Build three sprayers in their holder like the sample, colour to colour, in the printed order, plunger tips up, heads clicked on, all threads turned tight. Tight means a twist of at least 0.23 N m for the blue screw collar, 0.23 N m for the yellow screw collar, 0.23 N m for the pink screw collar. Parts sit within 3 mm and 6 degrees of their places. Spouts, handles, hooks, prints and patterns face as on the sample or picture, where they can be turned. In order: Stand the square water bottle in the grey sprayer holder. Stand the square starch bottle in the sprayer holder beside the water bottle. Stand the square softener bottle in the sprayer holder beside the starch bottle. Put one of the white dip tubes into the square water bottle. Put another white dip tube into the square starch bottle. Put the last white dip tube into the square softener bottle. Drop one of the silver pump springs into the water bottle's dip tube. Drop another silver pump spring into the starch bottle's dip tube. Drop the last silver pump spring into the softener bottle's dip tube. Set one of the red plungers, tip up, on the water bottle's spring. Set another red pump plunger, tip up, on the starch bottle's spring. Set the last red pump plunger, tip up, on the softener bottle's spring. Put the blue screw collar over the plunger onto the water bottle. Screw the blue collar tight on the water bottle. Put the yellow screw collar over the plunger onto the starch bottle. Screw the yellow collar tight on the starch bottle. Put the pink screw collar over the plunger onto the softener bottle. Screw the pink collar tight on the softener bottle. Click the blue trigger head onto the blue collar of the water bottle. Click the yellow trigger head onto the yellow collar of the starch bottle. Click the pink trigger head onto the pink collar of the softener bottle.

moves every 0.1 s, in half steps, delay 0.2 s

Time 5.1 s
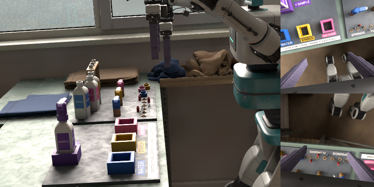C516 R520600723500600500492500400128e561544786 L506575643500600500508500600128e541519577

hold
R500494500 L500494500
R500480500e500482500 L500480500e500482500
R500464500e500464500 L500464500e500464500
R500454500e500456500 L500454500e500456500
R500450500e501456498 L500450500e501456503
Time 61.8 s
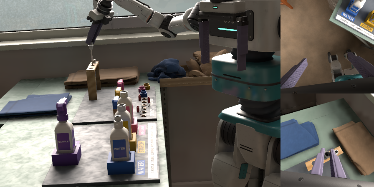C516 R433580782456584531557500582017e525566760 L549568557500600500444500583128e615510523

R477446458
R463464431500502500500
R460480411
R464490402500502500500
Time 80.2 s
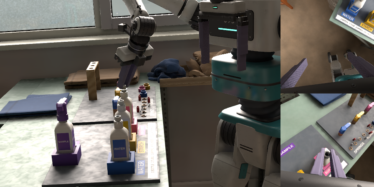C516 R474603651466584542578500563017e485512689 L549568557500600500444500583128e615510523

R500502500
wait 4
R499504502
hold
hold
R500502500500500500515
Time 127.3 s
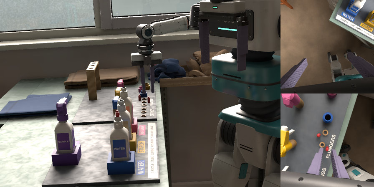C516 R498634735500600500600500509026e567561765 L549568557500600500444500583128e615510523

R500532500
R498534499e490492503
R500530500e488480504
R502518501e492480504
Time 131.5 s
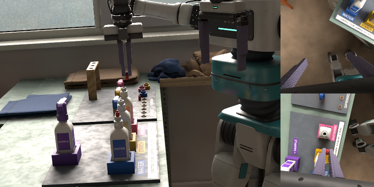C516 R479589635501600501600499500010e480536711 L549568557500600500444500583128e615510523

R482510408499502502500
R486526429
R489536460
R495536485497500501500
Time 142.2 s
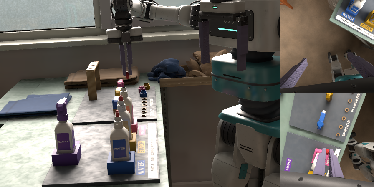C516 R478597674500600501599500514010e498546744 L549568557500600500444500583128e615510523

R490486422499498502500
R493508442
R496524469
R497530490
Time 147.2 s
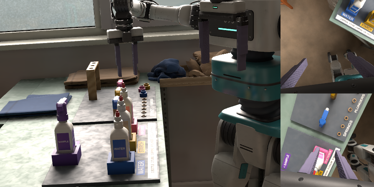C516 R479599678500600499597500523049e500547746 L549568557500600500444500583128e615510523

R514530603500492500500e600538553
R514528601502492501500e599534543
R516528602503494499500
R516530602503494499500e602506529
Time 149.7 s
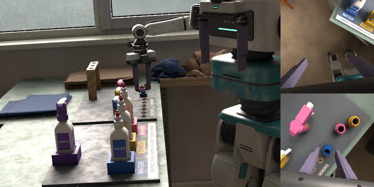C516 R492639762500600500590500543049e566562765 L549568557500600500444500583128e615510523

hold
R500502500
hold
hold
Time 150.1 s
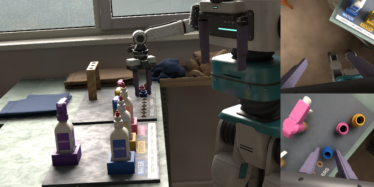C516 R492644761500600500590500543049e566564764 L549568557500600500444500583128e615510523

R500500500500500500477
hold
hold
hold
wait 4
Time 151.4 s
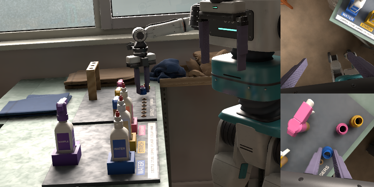C516 R492640761500600500589500545033e566563764 L549568557500600500444500583128e615510523

R493446414499472497500
R492454405498472499500
R491460401498472499500
R491460401498470499500e444498503
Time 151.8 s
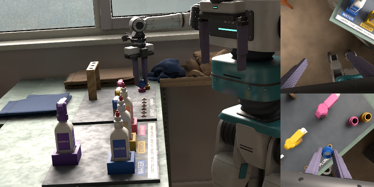C516 R490627745500600500579500561033e563560765 L549568557500600500444500583128e615510523

R491460403498470499500e434502499
R491460403498470499500
R491460401500470500500
R491460401500472500500
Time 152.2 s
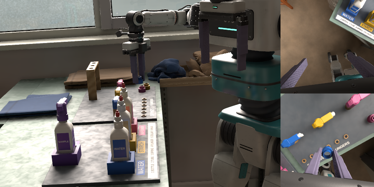C516 R488618723500600500563500577033e551559766 L549568557500600500444500583128e615510523

R491460401498472499500
R491460401498470499500e397486469
R491460401498470499500
R491460403498470499500
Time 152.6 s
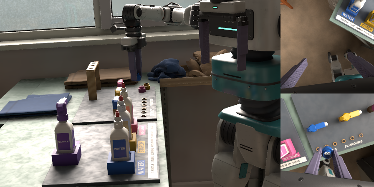C516 R486609701500600501544499590033e531554763 L549568557500600500444500583128e615510523

R489460402498470499500
R491460401498470499500
R491460401498472499500
R491464403498472499500e428462423
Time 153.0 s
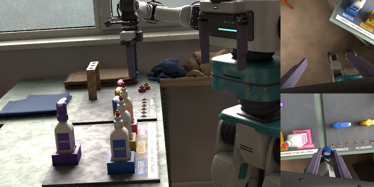C516 R484600680500600501523499597033e507549752 L549568557500600500444500583128e615510523

R491470403499470502500
R490482400499470502500
R492494395498470499500
R492500393498470499500
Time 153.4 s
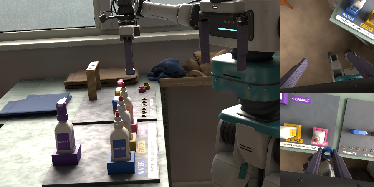C516 R482592658500600501500499600033e490541734 L549568557500600500444500583128e615510523

R492502395497470501500
R490500394497470501500
R490500394497468501500e482486398
R490502394497468501500e490488400
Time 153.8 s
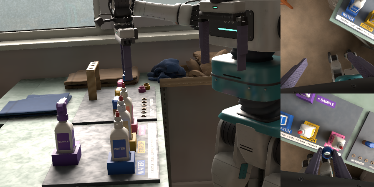C516 R480592635501600501477499597033e480537711 L549568557500600500444500583128e615510523

R490500394497470501500e497492399
R488500393497470501500e504496397
R488502393499470502500e512498398
R489504396499470502500e519502396
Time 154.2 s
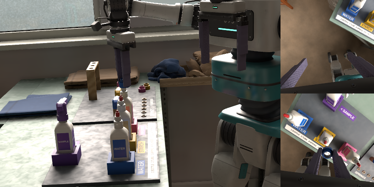C516 R478592611501600501455500589033e477535688 L549568557500600500444500583128e615510523

R489504396497468501500e526502399
R487504395497470501500e536504400
R487506402497472501500e544504403
R491506426497478501500
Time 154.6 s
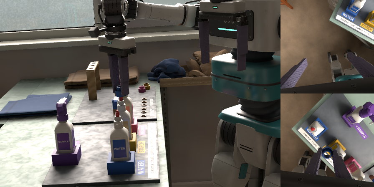C516 R476593588501600501435500576033e481535664 L549568557500600500444500583128e615510523

R493504455499486504500
R492502480
R496500494
R498500499498500499500
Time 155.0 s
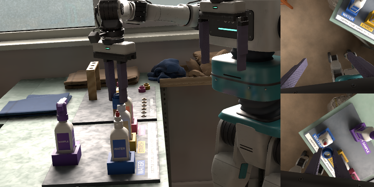C516 R474594574500600501425500566033e489536647 L549568557500600500444500583128e615510523

hold
R500500500500498500500
R499502491500488500500
R498508482500476500500
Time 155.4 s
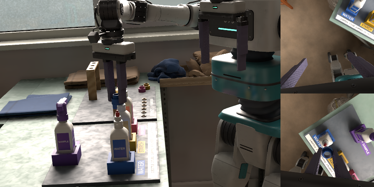C516 R474594573500600500425500566033e489536646 L549568557500600500444500583128e615510523

R499518480500468500500
R497526484500466500500
R498534493500476500500
R499536497499486502500
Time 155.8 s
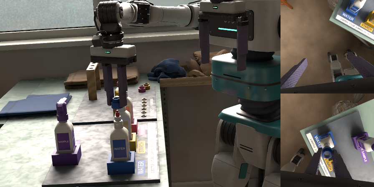C516 R474596570500600500414500550033e492537643 L549568557500600500444500583128e615510523

R500534500
R500528500500498500500
R500516500
hold
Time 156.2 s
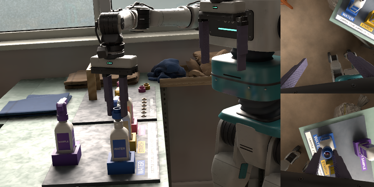C516 R473604569500600500409500542033e492541642 L549568557500600500444500583128e615510523

hold
hold
R498500499
R498502499
R500510500
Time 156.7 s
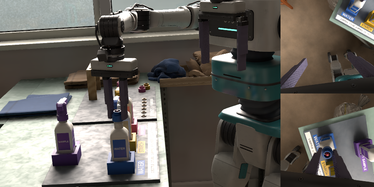C516 R473605569500600500409500542033e491543642 L549568557500600500444500583128e615510523

R502518501
hold
R500506500
hold
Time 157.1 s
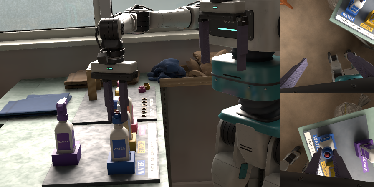C516 R473607569500600500409500542033e491544642 L549568557500600500444500583128e615510523

hold
R500510500
R500512500
R500514500
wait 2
R500504500
R500494500
R500488500
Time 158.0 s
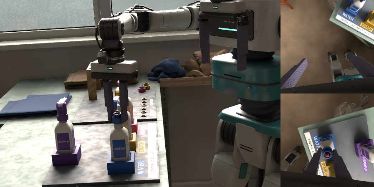C516 R473607569500600500409500542033e491544642 L549568557500600500444500583128e615510523

R500484500
R500490500
hold
hold
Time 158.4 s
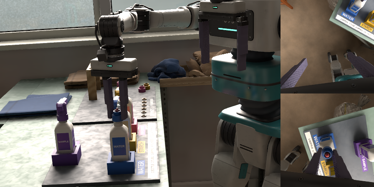C516 R473605569500600500409500542033e491543642 L549568557500600500444500583128e615510523

R500502500
R500506500
R500514500e499498502
R500518500
hold
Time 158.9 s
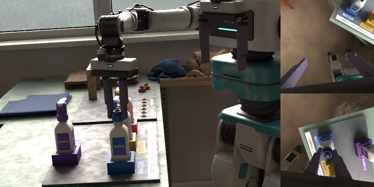C516 R473605569500600500409500542033e491543642 L549568557500600500444500583128e615510523

R500506500
hold
hold
R500510500
R500512500
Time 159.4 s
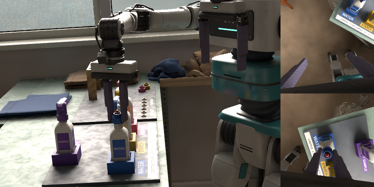C516 R473607570500600500409500542033e491543642 L549568557500600500444500583128e615510523

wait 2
R500502500
R500492500
R500488500
R500486500
R500492500
hold
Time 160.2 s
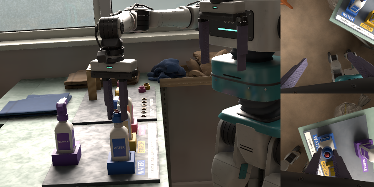C516 R473606569500600500409500542033e491542642 L549568557500600500444500583128e615510523

hold
R500502500
R501506498
R501514498
R500518500
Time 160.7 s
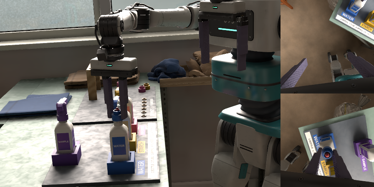C516 R473605569500600500409500542033e491542642 L549568557500600500444500583128e615510523

hold
hold
R498506499
hold
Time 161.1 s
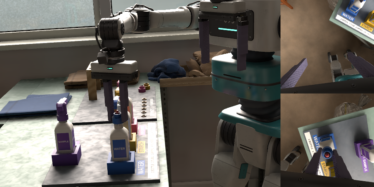C516 R473607569500600500409500542033e491543642 L549568557500600500444500583128e615510523

hold
R500510500
R498512499
R498514499
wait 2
R498514499500546500500
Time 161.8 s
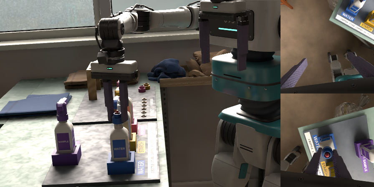C516 R473607569500600500409500542033e491543642 L549568557500600500444500583128e615510523

R498512499500592500500
R498512499500610500500e499500504
R498512499500612500500e499500504
R498512499500612500500e499500502
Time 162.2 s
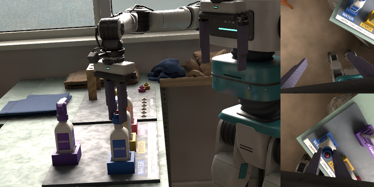C516 R473607569500600500428500569033e491544642 L549568557500600500444500583128e615510523

R498512499500610500500
R498512499500610500500
R498510499500612500500
R498510499500612500500e499498502
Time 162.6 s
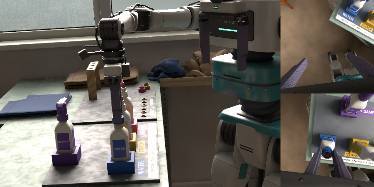C516 R473607569500600500513500599033e491543642 L549568557500600500444500583128e615510523

R500510500500612500500e499494504
R500510500500612500500
R498510499500610500500
R498508499500610500500
